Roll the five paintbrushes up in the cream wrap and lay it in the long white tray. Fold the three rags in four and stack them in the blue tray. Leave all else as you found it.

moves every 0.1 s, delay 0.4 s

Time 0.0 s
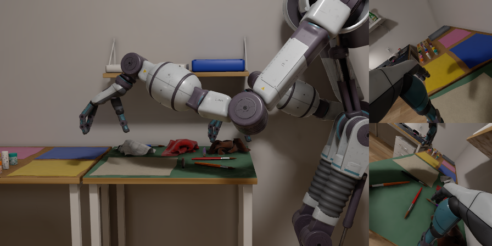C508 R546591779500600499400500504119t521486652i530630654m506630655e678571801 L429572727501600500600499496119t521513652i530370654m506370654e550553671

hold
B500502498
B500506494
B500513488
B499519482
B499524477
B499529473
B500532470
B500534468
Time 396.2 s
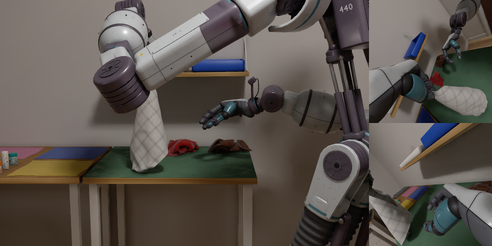C508 R521569737418549471467500594034t521530654i530585655m505585655e684568705 L467525724477594524430501429000t520449654i530434656m505438654e459523596

L501501496502513501500
L500500496502513501500
L500500496502513502500
L501500496502513502500
L501500497502513501500
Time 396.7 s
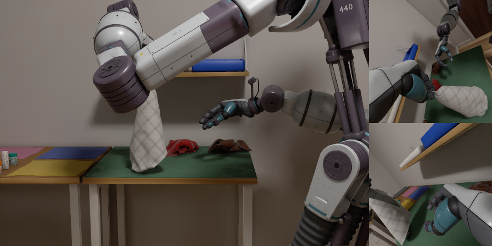C508 R521569737418549471467500594034t521530654i530585655m505585655e684568705 L468526722482593533415502448000t519449654i530434656m505438655e459523594

L500500497502513501500
L500501496502512501500
L501501496502512501500
L501500497501512501500
L501500498501509501500
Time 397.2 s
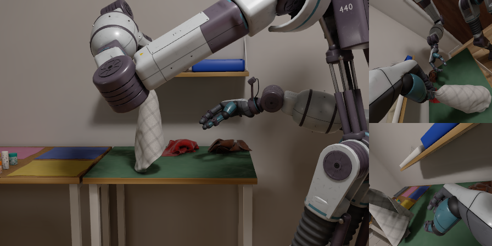C508 R521569737418549471467500594034t521530654i530585655m505585655e684568705 L468526720489590541404502471000t519449654i530435656m505437655e459523595

L500501498501506501500
L500500499500503501500
hold
L500500500
hold
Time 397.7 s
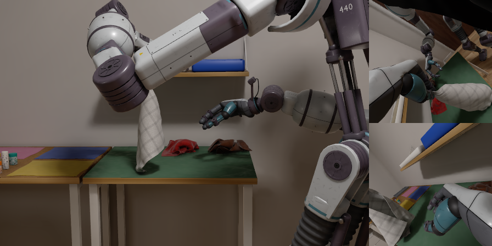C508 R521569737418549471467500594034t521530654i530585655m505585655e684568705 L469526719497588547400501492000t519449654i530435656m505437655e458522597

hold
hold
hold
hold
hold
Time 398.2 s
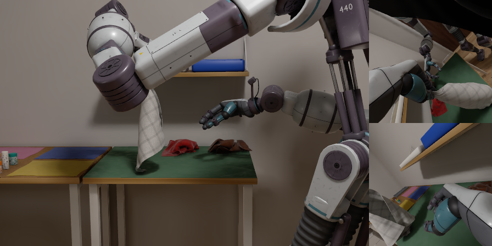C508 R521569737418549471467500594034t521530654i530585655m505585655e684568705 L469526719498588547400500495000t519449654i530435656m505437655e458522598

hold
hold
hold
hold
hold
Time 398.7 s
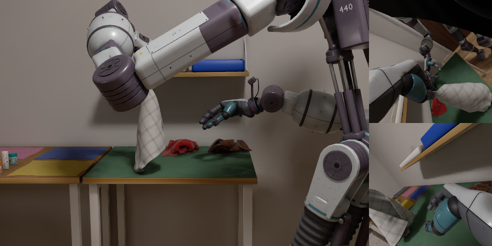C508 R521569737418549471467500594034t521530654i530585655m505585655e684568705 L469526719498588547400500495000t519449654i530435656m505437655e458522598

hold
hold
hold
hold
hold
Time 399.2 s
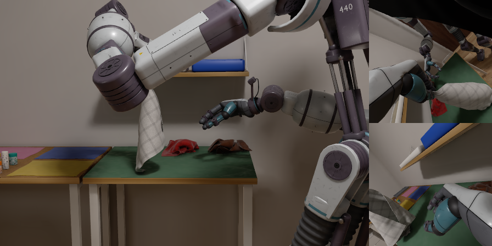C508 R521569737418549471467500594034t521530654i530585655m505585655e684568705 L469526719498588547400500495000t519449654i530435656m505437655e458522598

hold
hold
hold
hold
hold
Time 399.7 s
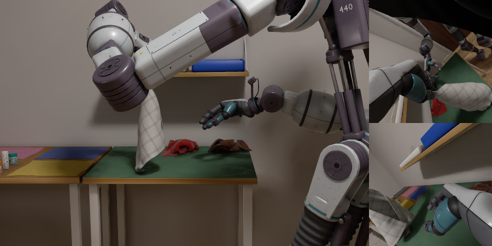C508 R521569737418549471467500594034t521530654i530585655m505585655e684568705 L469526719498588547400500495000t519449654i530435656m505437655e458522598

hold
hold
hold
hold
L493500503501501500500
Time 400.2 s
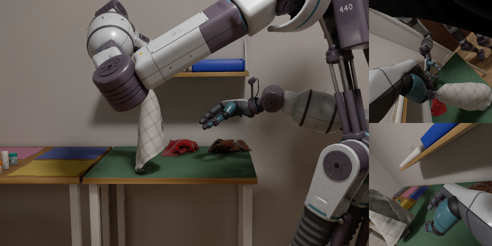C508 R521569737418549471467500594034t521530654i530585655m505585655e684568705 L469526719498588547400500495000t519449654i530435656m505437655e458522598

L485501505502502500500
L479504509503503500500
L477507511504503500500
L481511513505502501500
L488515513506501503500
L494521513508500505500
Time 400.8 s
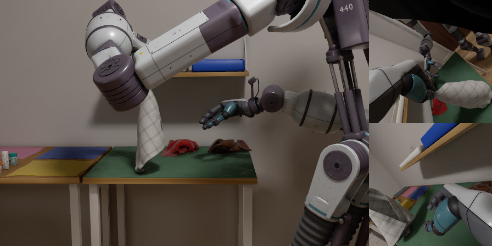C508 R521569737418549471467500594034t521530654i530585655m505585655e684568705 L466526720498588548400500497000t519449654i530435656m505437655e458522599

L498524512509499507500
L509520510507497508500
L520513507505495507500
L530508505503494507500
L535506504502495507500
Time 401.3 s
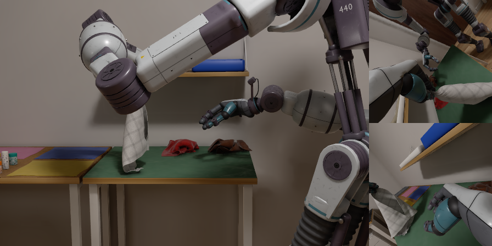C508 R521569737418549471467500594034t521530654i530585655m505585655e684568705 L457533727498582557400497500000t519449654i530435656m505437655e460525602

L534504504502495506500
L531504503501495505500
L529503502501496505500
L528502502501497505500
L523502502500497504500
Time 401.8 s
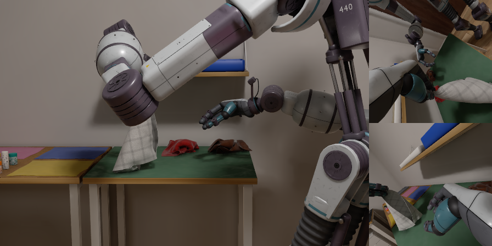C508 R521569737418549471467500594034t521530654i530585655m505585655e684568705 L468540731482576563402484491000t519449654i530435656m505437655e465532597

L516500502500498502500
L508500501
hold
L500500500
hold
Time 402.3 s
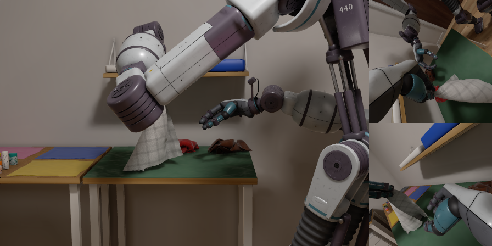C508 R521569737418549471467500594034t521530654i530585655m505585655e684568705 L483541732470572562405474483000t519449654i530435656m505437655e467536596

hold
hold
hold
hold
hold
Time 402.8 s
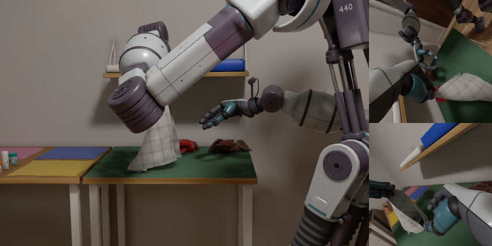C508 R521569737418549471467500594034t521530654i530585655m505585655e684568705 L485541733469572562405474483000t519449654i530435656m505437655e468536597

hold
hold
hold
hold
hold
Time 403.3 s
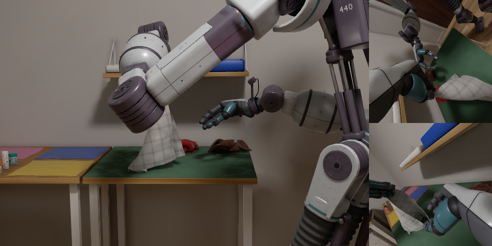C508 R521569737418549471467500594034t521530654i530585655m505585655e684568705 L485541733469572562405474483000t519449654i530435656m505437655e468536597

hold
hold
hold
hold
hold
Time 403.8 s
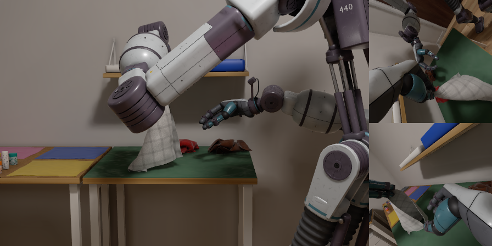C508 R521569737418549471467500594034t521530654i530585655m505585655e684568705 L485541733469572562405474483000t519449654i530435656m505437655e468536597

hold
hold
R498508496500501501500t500501500i500499500m500499500
R496517493500502502500
R493525489499503503500e494509467
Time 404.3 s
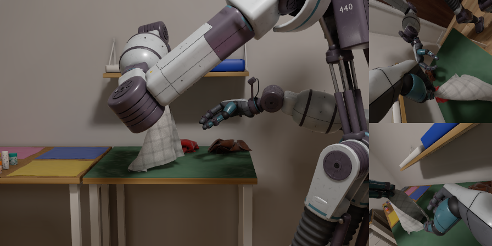C508 R521569737418549471467500594034t521530654i530585655m505585655e684568705 L485541733469572562405474483000t519449654i530435656m505437655e468536597

R489530487499504504500e490510460
R485533488498505505500e484511454
R482532490498505506500e478511454
R479530493499505506500e473511457
R477526495499505505500
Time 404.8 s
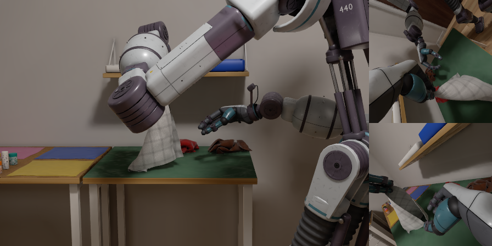C508 R519575735416547473469500595033t521531654i530585655m505584655e683571697 L485541733469572562405474483000t519449654i530435656m505437655e468536597

R479519498499504504500
R484513499499503503500
R492507500
hold
hold
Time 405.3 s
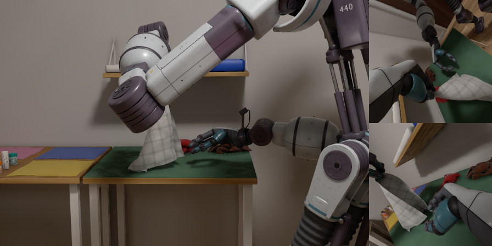C508 R508592730410537479477500597033t521531654i530584655m505584655e670576674 L485541733469572562405474483000t519449654i530435656m505437655e468536597

hold
hold
hold
hold
hold
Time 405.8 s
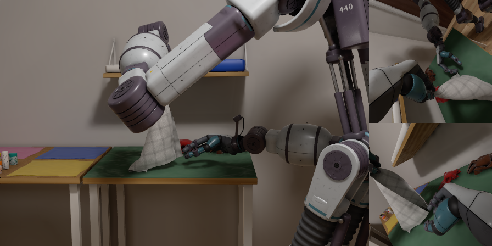C508 R504595730408535481480500598032t521531654i530584655m505584655e664578669 L485541733469572562405474483000t519449654i530435656m505437655e468536597

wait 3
R499500496
R499500493
R498501491500500501500
R496501491
R492503495
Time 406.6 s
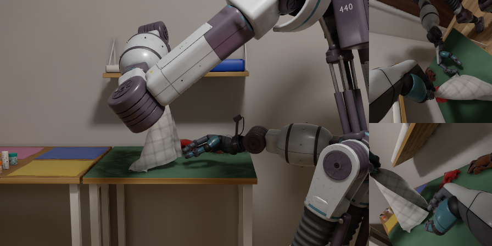C508 R504595730408535481480500598032t521531654i530584655m505584655e664578669 L485541733469572562405474483000t519449654i530435656m505437655e468536597

R489503499
R491503503
R496502506
R500501510
R501501513
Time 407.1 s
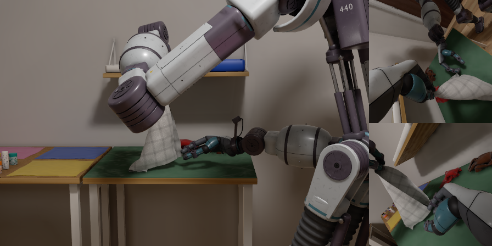C508 R502595726408534481480500598032t521531654i530584655m505584655e662578665 L485541733469572562405474483000t519449654i530435656m505437655e468536597

R500500513
R499500511
R500500506
hold
hold
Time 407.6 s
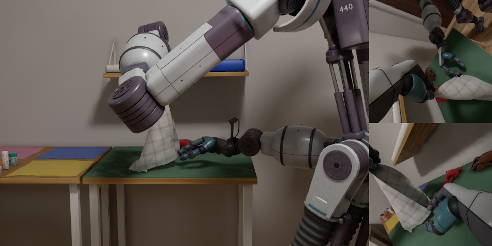C508 R499596730408534481480500598032t521531654i530584655m505584655e659579669 L485541733469572562405474483000t519449654i530435656m505437655e468536597

hold
hold
hold
hold
hold
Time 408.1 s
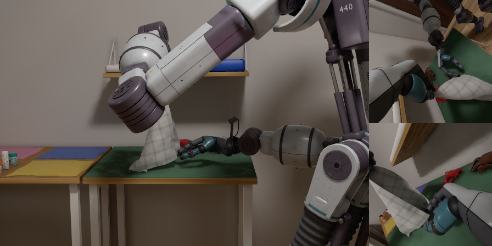C508 R499596733408534481480500598032t521531654i530584655m505584655e659579672 L485541733469572562405474483000t519449654i530435656m505437655e468536597

R494500500
R489500501
R487500501
R487501500499500499500
R488501498
R489501496e490501499
R493500497e494501499
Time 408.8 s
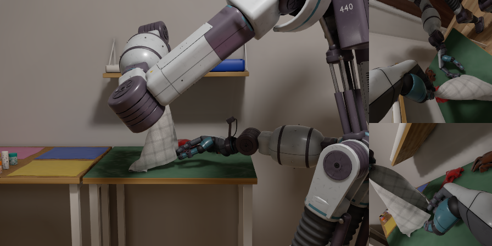C508 R497596734408534481480500598032t521531654i530584655m505584655e657579672 L485541733469572562405474483000t519449654i530435656m505437655e468536597

Re498500499
hold
hold
hold
hold
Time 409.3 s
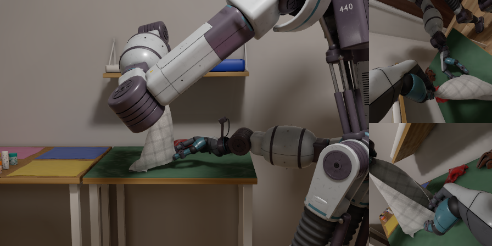C508 R491597733408534481480501598032t521531654i530584655m505584655e651580672 L485541733469572562405474483000t519449654i530435656m505437655e468536597

Rt500502500i500499500m500499500
Rt500505500i500495500m500495500
Rt500506500i500494500m500494500
Rt500506500i500494500m500494500
Rt500506500i500494500m500494500
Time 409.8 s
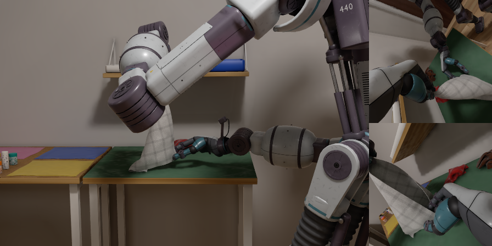C508 R491597733408534481480501598032t521531654i530584655m505584655e651580672 L485541733469572562405474483000t519449654i530435656m505437655e468536596

Rt500505500i500494500m500494500
Rt500505500i500494500m500494500
Rt500506500i500494500m500494500
Rt500506500i500494500m500494500
Rt500506499i500494499m500494499
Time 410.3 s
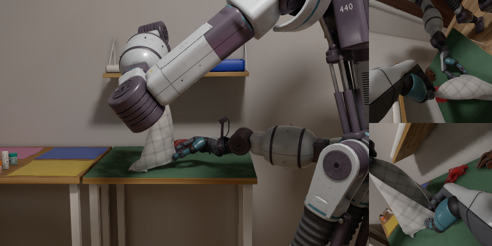C508 R491597733408534481480501598018t522539654i530577655m505577655e651580672 L485541733469572562405474483000t519449654i530435656m505437655e468536596

Rt500506499i500493499m500493499
Rt500505500i500494500m500494500
Rm500495500
Rt500506500i500494499
Rt500505498
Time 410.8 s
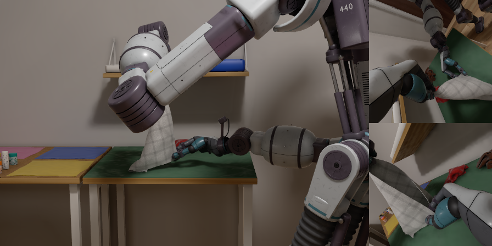C508 R491597733408534481480501598001t522547654i530568655m505568655e651580672 L485541733469572562405474483000t519449654i530435656m505437655e468536596

Rt501512496i499490497m501496498
Rt501519493i499486495m501494497
Rt502523492i499484494m501493497
hold
R500500499
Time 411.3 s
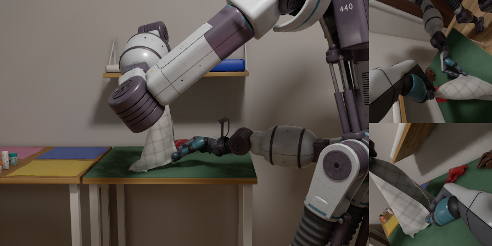C508 R491597733408534481480501598000t522548655i530565656m505562655e651580672 L485541733469572562405474483000t519449654i530435656m505437655e468536596

hold
R500500499
R500500499
hold
R500500499
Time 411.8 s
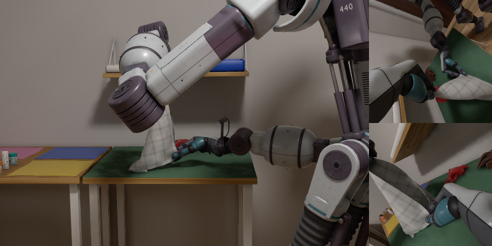C508 R491597732408534481480501598000t522548654i531563655m506560655e651580672 L485541733469572562405474483000t519449654i530435656m505437655e468536596

R500500499
R500500499
hold
hold
hold
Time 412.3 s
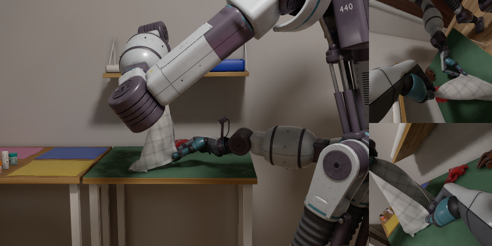C508 R491597732408534481480501598000t522548654i531563655m506560655e651580671 L485541733469572562405474483000t519449654i530435656m505437655e468536596

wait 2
R501499501501500499500 L500500499499497500500
R503497502501499498500 L499499499498495499500
R504495503501498497500 L498498499497492497500
R505494504501498496500 L498498498497490496500
R506494504501497496500 L498498497497489496500
R507493504502497495500 L497498497496489496500
R506493504502497495500 L497497498496488496500
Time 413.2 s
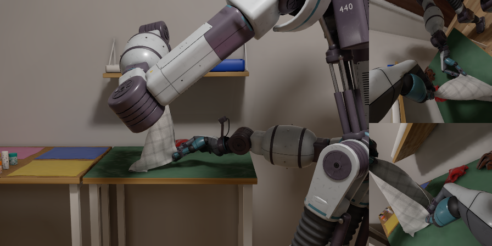C508 R492596732409536481479500598000t522548654i531563655m506560655e652580672 L485541732467573560405475479000t519449654i530435656m505437655e468536597

R506493504501497495500 L497497498496488496500
R506492504501497495500e509497526 L497498497496488496500
R506492504502497495500e508497525 L496498497496488496500
R506492504502497495500e507497523 L497498497496489495500
R505492503502497495500e506496523 L497498498496489495500
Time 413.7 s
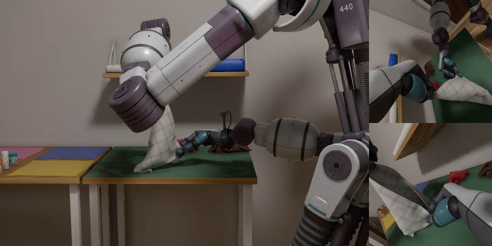C508 R495593734413544478475499597000t522548654i531563655m506560655e657579683 L483540731462579547410479462000t519449654i530435656m505437655e468536599

R504491503501497496500 L496498497496488496500
R505492504501497495500 L496498497496488496500
R505491503502497495500 L496499497497488495500
R505490503502497495500 L496498497498488495500e503505503
R505491502502497495500 L496499496499489495500
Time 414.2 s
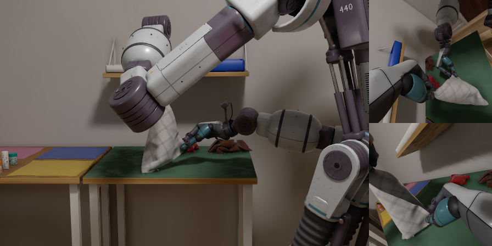C508 R499589736419553475470499595000t522548654i531563655m506560655e661578695 L481539728460586532419483444000t519449654i530435656m505437655e468536601

R505491503503497494500 L496499496500489495500
R504490503503498494500 L495498496500488494500
R504490503502498494500 L495499496500488494500
R504490502502497495500 L495499496500488495500
R504489503503497495500 L495498496500488495500
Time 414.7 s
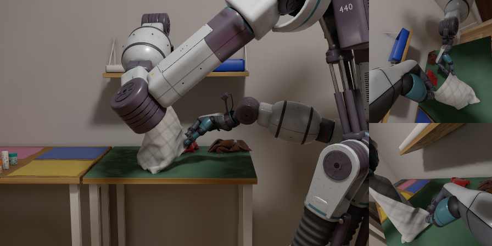C508 R502585737425561472465499594000t522548654i531563655m506560655e663575706 L479539726463591518432486428000t519449654i530435656m505437655e469538603

R504490502503497494500 L495499496500489494500
R503489502503497494500e496493521 L495499496500489494500
R504490502502497494500e496493521 L495499495500488495500
R504489503502497495500e495494519 L495499495500488495500
R504489502502497494500e494495517 L496500495500488494500
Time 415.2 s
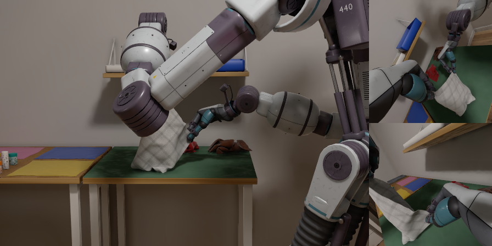C508 R505580739433569472460499592000t522548654i532563655m506560655e663573715 L476538724469595510449493414000t519449654i530435656m505437655e470540601

R503488502503497494500e493494517 L496499495500488494500
R503488501503497494500e493494516 L496499495500488495500
R504488500502498495500e492495515 L496500495500488495500
R504487500502498495500 L497499495500489495500
R504488501503497494500 L498500494500489495500
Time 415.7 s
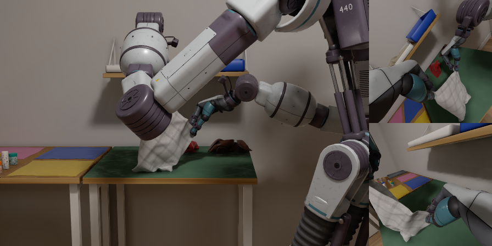C508 R507574740443577472455499590000t521548654i532563655m506560655e660570725 L474538721479598504469497405000t519449654i530435656m505437655e472542599

R504487500504497494500 L499499494501488495500
R504487499505498494500 L500501494502487496500
R504486499505499494500 L499501493503487497500
R504485499506499494500 L499501493503488497500
R503486498506499493500 L499502493503488497500
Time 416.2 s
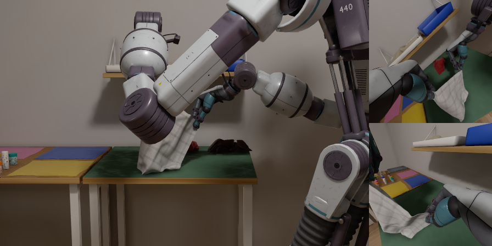C508 R510568740452584474451499587000t521548654i532563655m506560655e656567733 L473537718488599500490499400000t520449654i530435656m505437655e475544598

R503485498506498493500 L500503493502488497500e513511494
R503484499505498494500 L500503493502488497500
R504484499505499494500 L500503493503488497500
R504484498506499493500 L500505493503488497500
R504483498506498493500 L500505492502487497500
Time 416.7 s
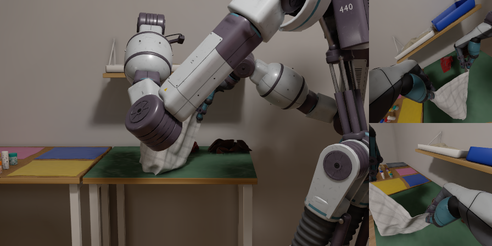C508 R512561740463591482449496586000t521548654i532563655m506560655e649565739 L472538714495600503514504401000t520449654i530435656m505437655e479548593

R504483498505498494500e481491514 L500505492502487497500
R504484498505499494500e480491514 L500505492503488498500
R503483498506499494500 L500505493502488498500
R503484497505499494500 L501504493502489497500
R502487498504499495500 L501503494502491498500
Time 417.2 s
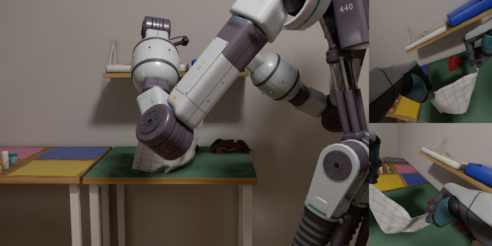C508 R515552739475596491446493584000t521548654i532563655m506560655e640562745 L473540710500600507537507407000t520449654i530435656m505437655e487554590

R502492499503499496500 L500503496501494499500
R501495500 L500501498500497499500
hold
R500500500
hold
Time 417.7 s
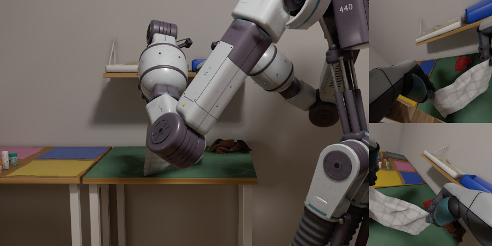C508 R517544738485599500443491582000t521549654i532563655m506560655e630558751 L473543707503599512556508418000t520449654i530435656m505437655e494559586

hold
hold
hold
hold
hold
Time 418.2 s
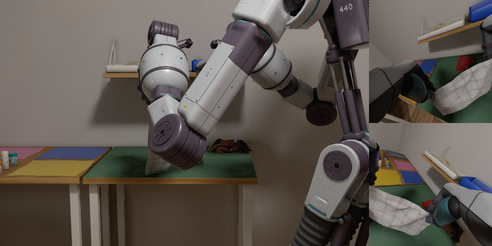C508 R518543738486599501443491581000t521549654i532563655m506560655e628557752 L473543706504599512558508419000t520449654i530435656m505437655e494559586

hold
hold
R501494500503501503500 L500494500504499503500
R501488500507501505500 L500489499507498505500
R501486499508501506500 L501486498508499506500
R501487499508501506500 L501487498509499506500
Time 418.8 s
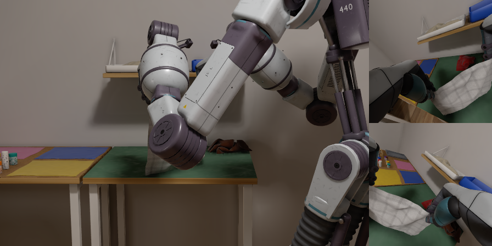C508 R518543738486599501443491581000t521549654i532563655m506560655e628557752 L473543706504599512558508419000t520449654i530435656m505437655e494559586

R501487499508501506500 L500487499509499506500
R501488500507501505500 L499488499508499506500
R500493500505501503500 L500493500505499504500
R500498500502500501500 L500498500
hold
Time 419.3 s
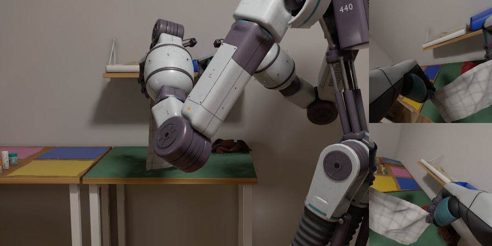C508 R518537739478597512445477581000t521548654i532563655m506560655e629556753 L473537706496597524559522422000t520449654i530435656m505438655e498561582

hold
hold
hold
hold
hold
